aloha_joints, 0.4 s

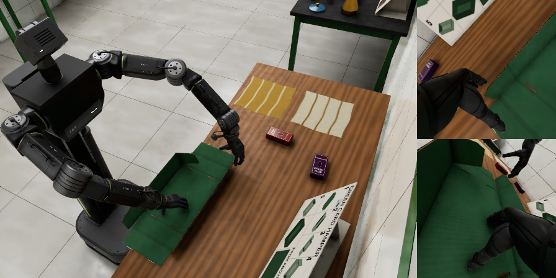R joints 91 12 -145 81 22 -1 83, 527 -28 815, 0 -1 -100, 50 86 -1, 81, tips 13 -10 103, 17 89 104, 4 90 105, -10 90 102, -23 87 86. L joints 86 30 -119 48 111 -52 6, 630 270 892, -41 0 -91, -90 16 41, 81, tips 12 11 103, 17 -85 105, 3 -90 105, -10 -90 102, -23 -88 86. Torso joints 781. Base. Camera 1102 -529 2075, -38 54 -75, 85 52 -7
[1.499, 0.517, -2.072, 0.837, 1.944, -0.902, 0.103, 1.00, 0.012, 0.011, 0.103, 0.017, -0.085, 0.105, 0.003, -0.090, 0.105, -0.010, -0.090, 0.102, -0.023, -0.088, 0.086, 1.586, 0.216, -2.526, 1.406, 0.382, -0.011, 1.446, 1.00, 0.013, -0.010, 0.103, 0.017, 0.089, 0.104, 0.004, 0.090, 0.105, -0.010, 0.090, 0.102, -0.023, 0.087, 0.086, 0.781, 0.000, 0.000, 0.000]

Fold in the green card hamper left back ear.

[1.346, 0.399, -2.001, 0.568, 1.979, -0.900, -0.027, 1.00, 0.012, 0.011, 0.103, 0.017, -0.088, 0.104, 0.003, -0.090, 0.105, -0.011, -0.090, 0.102, -0.024, -0.088, 0.085, 1.590, 0.191, -2.552, 1.390, 0.397, 0.001, 1.461, 1.00, 0.013, -0.010, 0.104, 0.017, 0.089, 0.105, 0.003, 0.093, 0.106, -0.010, 0.090, 0.102, -0.023, 0.088, 0.086, 0.781, 0.000, 0.000, 0.000]
